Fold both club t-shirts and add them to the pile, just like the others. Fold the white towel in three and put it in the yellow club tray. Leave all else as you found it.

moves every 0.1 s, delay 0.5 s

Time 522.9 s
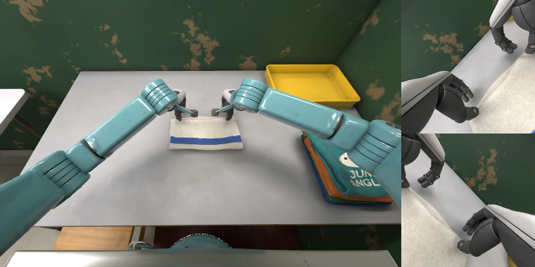C555 R525625358500600506490494599024t515528624i521566625m504566625e589573291 L482625358500600506490506401023t515472624i521434625m504434625e426589282 E500556

R500498508503500500500 L500498508502500499500
R500499506 L500498505
R500499503 L500499503501500500500
hold
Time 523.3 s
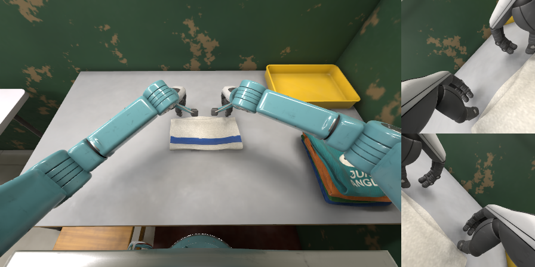C555 R524624363500599511490489599024t515528624i521566625m504566625e587574291 L482624362500599512490512401023t515472624i521434625m504434625e426589282 E500556

hold
hold
R500497498t500499500i500501500m500501500 L500497498499501500500t500501500i500499500m500499500
R500492495499501500500t500497500i500503500m500503500 L500493495498503500500t500503500i500497500m500497500e494496503
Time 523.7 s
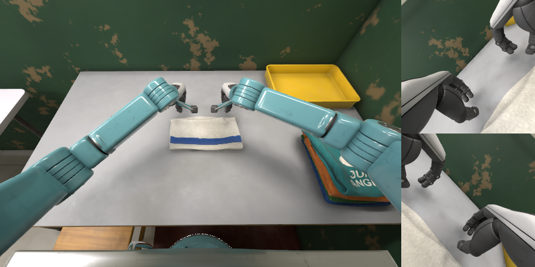C555 R524624366500599514490486598024t515528624i521566625m504566625e586573292 L482624366501599515490515402023t515472624i521434625m504434625e427588283 E500556

R499487491497502501500t500496500i500504500 L500487491497505501500t500504500i500496500m500496500e491494504
R498485487496502501500t500497500i500503500 L501485486496506501500t500503500m500497500e490494503
R498488483496503500500t500497500i500502500m500502500 L501488482496507501500t500503500i500497500m500497500
R498493479497504500500t500497500i500502500m500503500e504498499 L501493479497507501500t500503500i500497500
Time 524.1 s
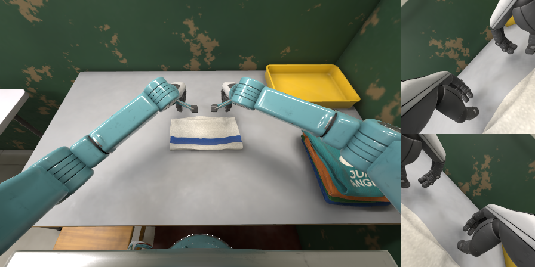C555 R524623367500599515490486598024t515528624i521566625m504566625e586573292 L482623366500599515490515402023t515472624i521434625m504434625e428588284 E500556

R497497476497504500500e505500498 L501497477497507501500t500504500i500497500m500497500
R497498474497504500500t500498500i500503500m500503500 L501498475497507500500
R498499473497504500500i500502500 L501498473497507500500t500503500i500497500m500497500
R498498473498504500500t500498500i500502500m500502500 L501498472497508500500
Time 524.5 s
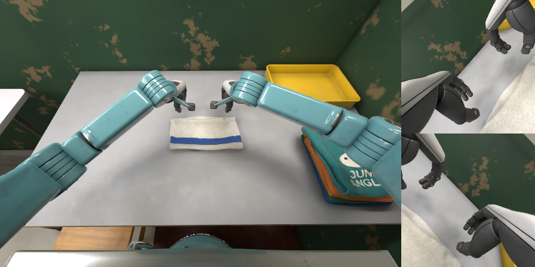C556 R524618362500599511492489599030t515524624i521570625m504569625e588572292 L482618362500599511482510402030t515476624i521431625m504430625e424586285 E500556

R498499473498504500500 L501499473497508501500t500503500i500497500m500497500
R497500473497504500500 L501500473497507501500
R498501473497504500500 L502501473498506500500
R498502473498503500500e501504496 L501503472498506500500
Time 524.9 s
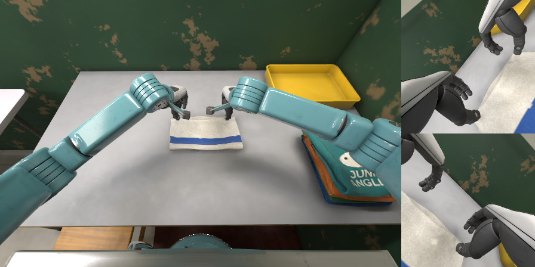C556 R523617351500600507499493600036t515522624i521572625m504572625e590572291 L483617351500600507472507404037t515479624i521428625m504427625e419587282 E500556

R498505473498502500500e501505496 L501505472498506500500
R498508475498502500500e500507495 L501507474498505500500
R498511481498502500500 L501511480498504500500
R499512487499502500500 L500513487499503500500
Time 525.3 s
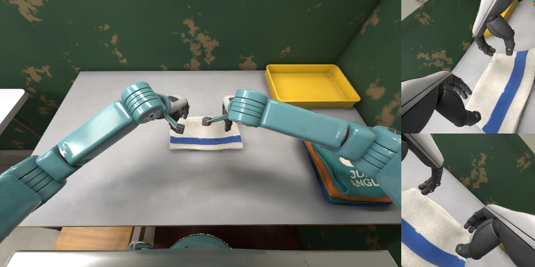C556 R522616338500600503505497600039t515520624i521574625m504574625e591576288 L483616338500600503460503408043t515482624i521424625m504424625e413588277 E500556

R499513492499501500500 L500512493
R500511497 L500510497
L500506499
R500502500
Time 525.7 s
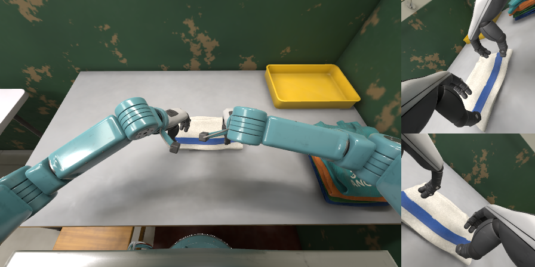C555 R521619328500600501508499600039t515520624i521574625m504574625e591578286 L484619327500600501454501411043t515482624i521424625m504424625e410590273 E500556

hold
L500500500
R500501500 L500501500
R500505500503500500500 L500505500502500499500
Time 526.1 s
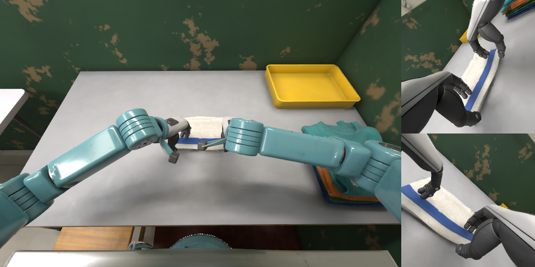C556 R521623325500600500510500600039t515520624i521574625m504574625e591580284 L484623325500600500452501412043t515482624i521424625m504424625e409592270 E500556

R500510500505500499500 L500508500504500498500
R500512499507500499500 L500508500506500497500
R500511499507500500500 L500505501506500497500
R500509500504500500500 L500503500
R500506501 L500502500501500499500
hold
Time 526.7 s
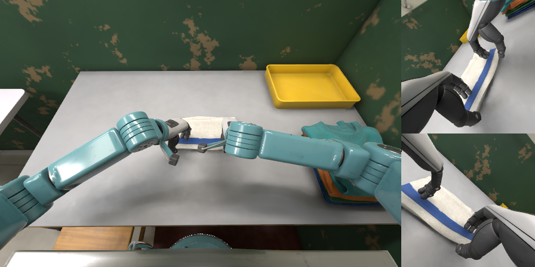C556 R521625325500600503510497600039t515520624i521574625m504574625e591581284 L484625325501600502452503412043t515482624i521424625m504424625e408592269 E500556

R501505500 L500502501
R501504500t502501500 L500502501
R501503500 L500503501
L500503500
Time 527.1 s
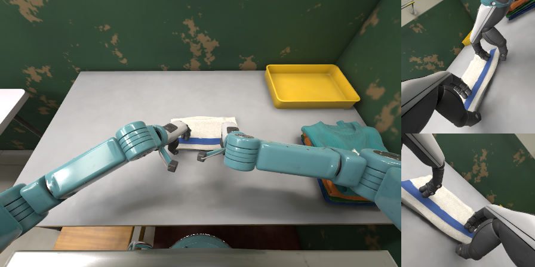C555 R521628326500599510510490599040t514519624i521574625m504574625e591583282 L484627325505600509452510413043t515482624i521424625m504424625e407594265 E500556

Rt501502500i500499500m500499500 L501503500t500498500i500502500m500502500
Rt501504500i500498500 L501503501t501495500
R501503502t501509499i500495499m500497499 L501503502t501491499i500505499m500503499
Rt502517497i500490498m500495499 Lt502484498i500508499m500504499
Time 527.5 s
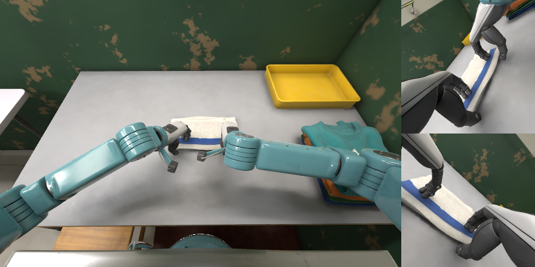C555 R521628326500600510509490599040t514519624i521574625m504574625e591583282 L484628325505599509453510413043t515482624i521424625m504424625e407594265 E500556

R501503503t502517497i500490498m500494499 L501502502t502484497i500509499m500505499
R500502503t502518495i500489497m500493498 L501501502t502482496i500511498m500507499
R500501502t501512496i500491498m500493498 L502501502t501488497m500506499
R500502502t500507498i500494499m500495499 L502501502t500493498m500505499
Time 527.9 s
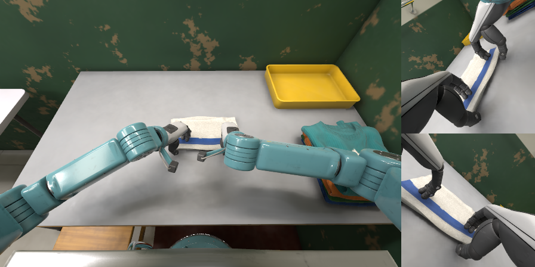C555 R521628326500600510509490599038t515520624i521572625m504573625e591583282 L484628326505600509452510413041t514482624i521426625m504426625e407594265 E500556

R501503502t499501501i500498501m500497501 L501501502t499499500i500502500m500503500
R500503502t499499501 L501502502t499503502i500500501
R501504502t499499501m500498501 L501502502m500501501
R501504502t500499501 L501502502t499501501i500500501m500502500
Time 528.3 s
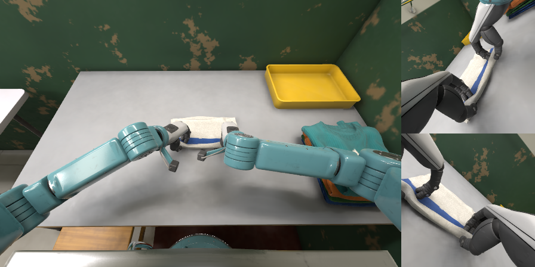C555 R521629327501600510510490599009t517539620i521560622m504566623e591583282 L484628326505600509453510413013t517463621i521437623m504432624e407594265 E500556

R501504502t500499501i500501501 L500502502t500498500i500501500m500502500
R501503502 L500503503i500502500m500502500
R501504502t500501501i500500501m500500501 L501503503t500496499i500502500m500503500
R501504503t500504499i500498500m500498500 L501503502t500493498i500504499m500503499
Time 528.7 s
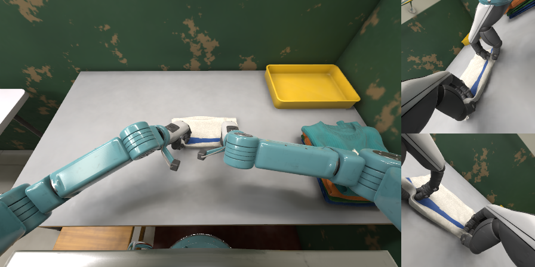C555 R521629328500599511510489599003t516541620i521557623m504561623e591583282 L485629327505599509453510413008t516461621i521440623m504436624e408594266 E500556

Rt500507498i500496499m500498500 L500503502t500491497i500505499m500504499
R501504502t501511496i499493498m500496499 L500503502t501489496i499507498m500505499
R501503502t501513495i499492497m500496499 L501503502t501486494i499508497m500505499
R501503503t501516494i499490496m500495499 L501503502t501484493i499510496m500506498
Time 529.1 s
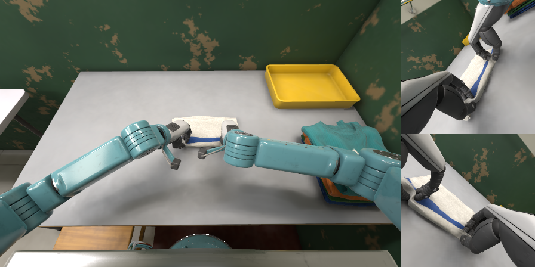C555 R521629329500599511509489599003t516540621i521556623m504559623e591583282 L486629328505599509452510413005t516460622i521442623m504439624e409594266 E500556

Rt502517493i500489496m500495499 L500503502t501483493
Rt502518492i500488495m500495498 L500503502i500511496
R501504501t502519492i499487495m500495498 Lt502482493m501505499
Ri499486495m500495498 Lt502482492i500512495m501506498
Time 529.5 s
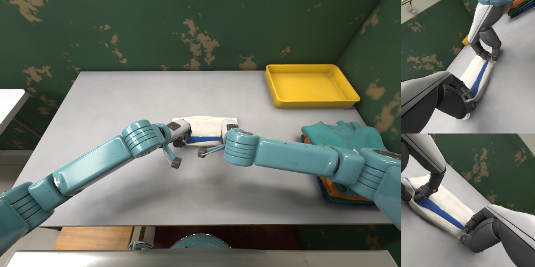C555 R521629329500599511509489599000t516541622i521555623m504557623e591583282 L486629329505599509452511413000t517458621i521444623m504442623e409594267 E500556

Li499513495
Rt502520491m501494498 L500504500t501482492
Ri499485494 Lm500506498
R500504500
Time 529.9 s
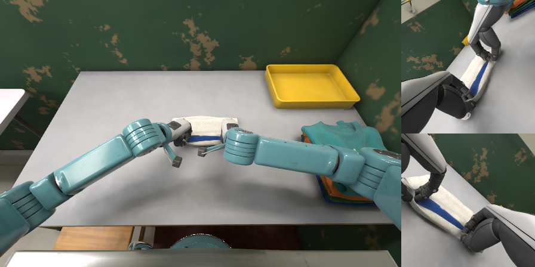C555 R522629330500599511510489599000t516542622i521555624m504555623e591583282 L486629329505599509453511413000t517458622i521444623m504443623e409594267 E500556

Rt502521491 Lm500506498
Rm500494498 Lt502481492i499514495
Lt502481491
Rt502521490 Lt502480491m500507497
Ri497485493 L499504500i500514494
R500504500t502522490
R500502500 L499502500
R500501500 L500501500
R500497501 L500497501
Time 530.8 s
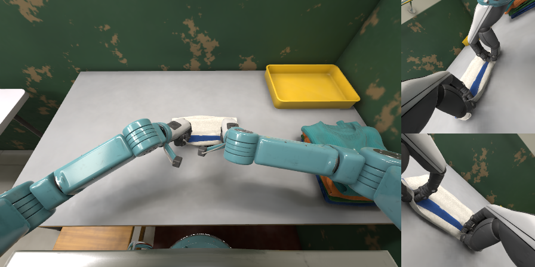C555 R522629330500599511510489599000t517542623i523554624m504554624e591583282 L486629329505599509452511413000t516458622i520444624m504444624e410594267 E500556

R500493501500499499500m500493497 L500493502
R499488502 L500488503501499500500
R500485503 L500485503
R500483505501499500500i496484493 L500483504501499499500
R500483506501499499500m501494497 L501483506
R499483506 L501483506
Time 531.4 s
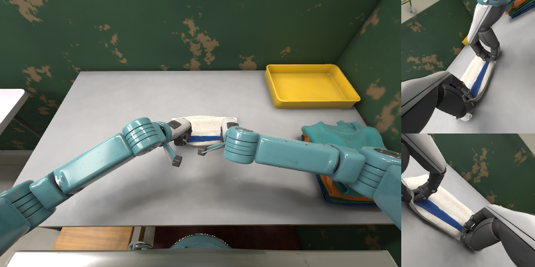C555 R522628330501599510509490599000t516543622i523554625m504554624e591583282 L486628329505600509453510413000t517458622i521444624m504445624e410594267 E500556

R499484507501499499500t504521490 L500484507501499500500
R500484509e500490508 L500484509501498499500
R500484510501499499500m501493497 L500484510501498499500
R500485511 L500485511
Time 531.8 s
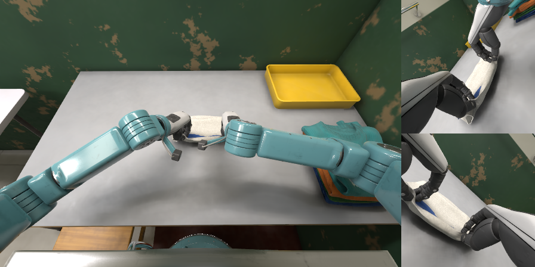C555 R522621332501599511508488599000t515543622i521555625m503553624e591581284 L486621331506599510454512412000t517458622i521444624m504445624e410593269 E500556

R500485511501499499500 L500485512501499500500
R500486512501499499500 L500486512501499499500
R500486512501498499500 L500486512501499499500
R499487512501498499500 L500487512502499499500
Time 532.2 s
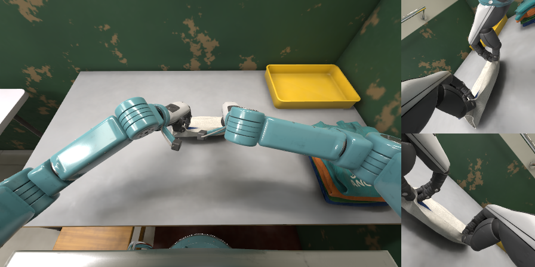C555 R521614335503599513507487599000t513543622i518555625m503554624e590577287 L487614334507599511455513411000t517458622i521444624m504445624e411591273 E500556

R500488513501499499500 L500488512502498499500
R500488514502499499500 L500488513
R500488514502498499500 L500488514501498499500
R500489515501498499500 L500489514502498499500
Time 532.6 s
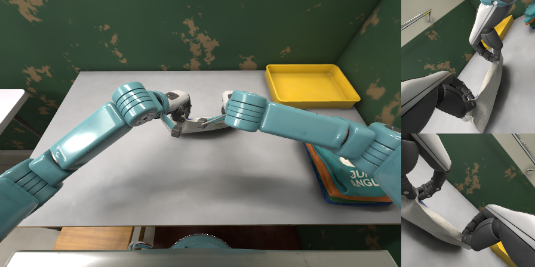C555 R521607341504599514504486599000t513543622i518555625m504554624e589573291 L486607340507599513457515411000t517458622i521444624m504445624e413588278 E500556

R500489515501498499500 L500489514
R501489515502499499500e499489506 L501489514501499499500
R501489515502499499500 L501489514501498499500
R501489515501499499500 L501489514502498499500
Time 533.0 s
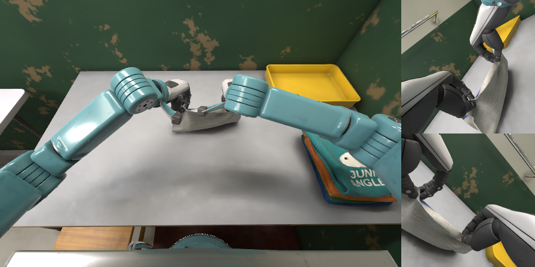C555 R521602346505599516502484599000t513543622i518555625m504554624e588571292 L487602345508599515459517410000t517458622i521444624m504445624e414586280 E500556

R501489514501498499500 L501489513502498499500
R501489514502498499500 L502489513502498499500
R501488515502498499500 L502489513
R501488514502498499500 L501488513502499499500
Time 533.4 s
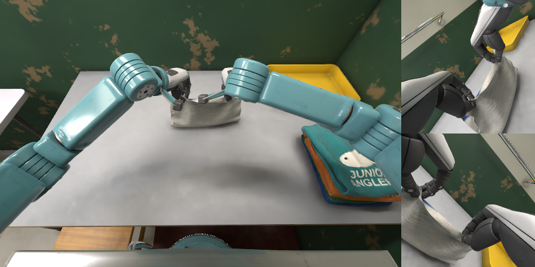C556 R521597352506598518500482598000t513543622i518555625m504554624e587567295 L487597351509598517461519410000t517458622i521444624m504445624e416584283 E500556

R502489514502498499500 L501489512502498498500
R502489514502498498500 L502489512
R501489514 L502489512501498499500
R502489514501499499500 L502489512502498499500
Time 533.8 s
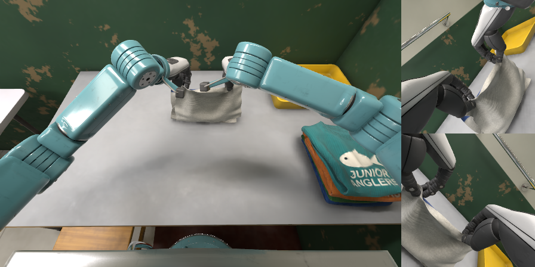C555 R522593359508598520497480598000t513543622i518555625m504554624e586564297 L487593357510598520464522409000t517458622i521444624m504445624e419582287 E500556

R502490513502498499500 L502490511502498499500e503492506
R501492510 L502492509
R501494508501499499500 L501494507501499500500
R500496506 L500496504
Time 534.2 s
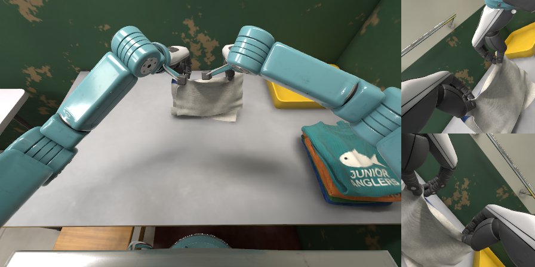C555 R522588365509597523494478597000t513543622i518555625m504554624e585560298 L488588362511597522467524409000t517458622i521444624m504445624e421579290 E500556

R501498503 L500497502501499499500
R501499501
L501500500500500500500
hold
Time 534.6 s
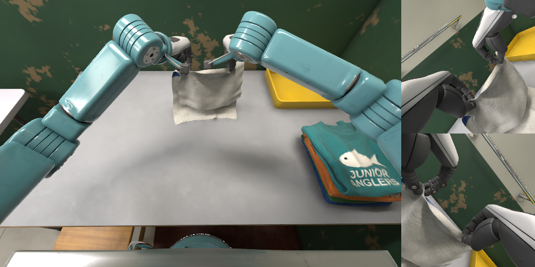C555 R523584370510596525492476597000t513543622i518555625m504554624e584558300 L489584367512596524469526409000t517458622i521444624m504445624e423576292 E500556

hold
hold
hold
hold
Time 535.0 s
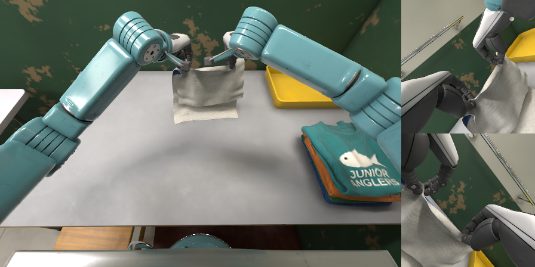C555 R523583371510596525491476597000t513543622i518555625m504554624e584557300 L489583368512596525470527409000t517458622i521444624m504445624e424575293 E500556

hold
hold
hold
hold
